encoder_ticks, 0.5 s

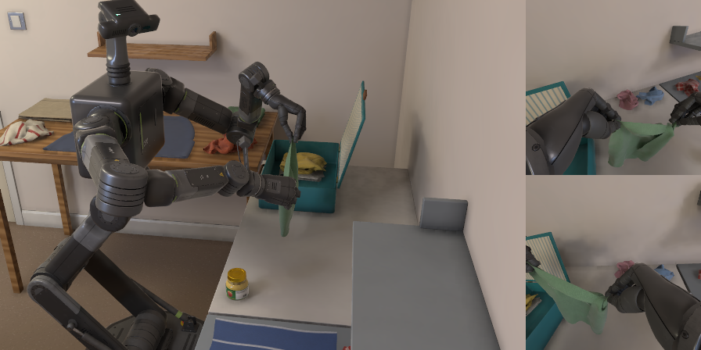R joints 98 60 -110 117 38 -20 114, 497 -113 236, 10 77 -63, 100 -7 7, 0, tips 14 45 124, 22 50 126, 4 52 126, -12 47 122, -28 49 110. L joints 57 18 -31 118 35 -101 63, 496 48 326, 15 -43 -89, -99 -7 -13, 0, tips 15 -42 124, 21 -52 126, 3 -45 124, -13 -47 122, -28 -49 109. Torso joints 308. Base. Camera 648 -1471 951, -14 89 -44, 99 16 0
3161,2733,793,3383,2479,1818,3350,0,14,45,124,22,50,126,4,52,126,-12,47,122,-28,49,110,2698,2253,1694,3388,2442,897,2760,0,15,-42,124,21,-52,126,3,-45,124,-13,-47,122,-28,-49,109,308,0,0,2048

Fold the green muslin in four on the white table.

2772,2665,1087,3279,2271,1972,3495,0,21,82,101,18,26,113,5,39,119,-12,47,122,-28,48,110,2778,2232,1670,3340,2478,841,2755,0,21,-82,101,19,-26,114,6,-35,119,-13,-47,122,-28,-49,109,308,0,0,2048
